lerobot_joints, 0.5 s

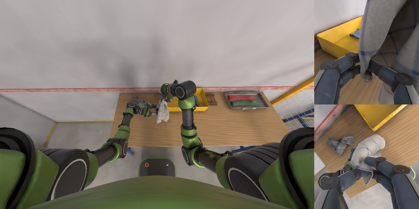R joints -16 9 133 24 -94 147, 505 -54 412, 28 6 -96, -51 -84 -20, 0, tips 0 -2 140, 12 4 145, -12 4 144. L joints -1 13 63 72 -99 -4, 556 -9 174, 42 -84 -34, -89 -45 0, 0, tips 0 4 141, 12 -7 144, -12 -7 143. Torso joints 837. Base. Head 0 58. Camera 103 0 978, 53 0 -85, 0 -100 0
{"right_j1.pos": -16.2, "right_j2.pos": 9.3, "right_j3.pos": 133.0, "right_j4.pos": 24.5, "right_j5.pos": -93.6, "right_j6.pos": 146.7, "right_grip.pos": 0, "right_thumb_x.pos": 0.0, "right_thumb_y.pos": -2.3, "right_thumb_z.pos": 140.5, "right_index_x.pos": 11.5, "right_index_y.pos": 4.4, "right_index_z.pos": 144.6, "right_middle_x.pos": -11.5, "right_middle_y.pos": 3.9, "right_middle_z.pos": 143.9, "left_j1.pos": -1.4, "left_j2.pos": 12.7, "left_j3.pos": 63.3, "left_j4.pos": 71.8, "left_j5.pos": -98.9, "left_j6.pos": -4.2, "left_grip.pos": 0, "left_thumb_x.pos": 0.0, "left_thumb_y.pos": 4.1, "left_thumb_z.pos": 140.8, "left_index_x.pos": 11.5, "left_index_y.pos": -6.9, "left_index_z.pos": 143.6, "left_middle_x.pos": -11.5, "left_middle_y.pos": -6.6, "left_middle_z.pos": 143.3, "t1.pos": 836.7, "forward.pos": 0.0, "left.pos": 0.0, "turn_left.pos": 0.0, "pan.pos": 0.0, "tilt.pos": 58.1}

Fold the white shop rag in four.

{"right_j1.pos": -16.2, "right_j2.pos": 9.3, "right_j3.pos": 133.0, "right_j4.pos": 24.5, "right_j5.pos": -93.6, "right_j6.pos": 146.7, "right_grip.pos": 0, "right_thumb_x.pos": 0.0, "right_thumb_y.pos": 16.3, "right_thumb_z.pos": 128.7, "right_index_x.pos": 11.5, "right_index_y.pos": -13.4, "right_index_z.pos": 134.6, "right_middle_x.pos": -11.5, "right_middle_y.pos": -13.1, "right_middle_z.pos": 134.9, "left_j1.pos": -1.4, "left_j2.pos": 12.6, "left_j3.pos": 63.3, "left_j4.pos": 71.8, "left_j5.pos": -98.9, "left_j6.pos": -4.2, "left_grip.pos": 0, "left_thumb_x.pos": 0.0, "left_thumb_y.pos": -15.9, "left_thumb_z.pos": 128.9, "left_index_x.pos": 11.5, "left_index_y.pos": 9.6, "left_index_z.pos": 135.5, "left_middle_x.pos": -11.5, "left_middle_y.pos": 8.7, "left_middle_z.pos": 136.2, "t1.pos": 836.7, "forward.pos": -0.1, "left.pos": 0.1, "turn_left.pos": 0.0, "pan.pos": -0.1, "tilt.pos": 58.1}
